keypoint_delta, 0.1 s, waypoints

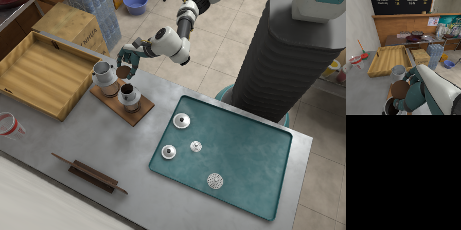R -185 725 560, -47 80 -38, -63 1 78, 37, tips 16 10 125, 14 79 125, 6 45 62, -10 43 56, -22 42 50. Base. Camera 943, 0 89 45, 100 0 0

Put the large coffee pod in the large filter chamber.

R477495521469501528500500513t500510499i502492499m500499501r500499500l501499501 B500500500
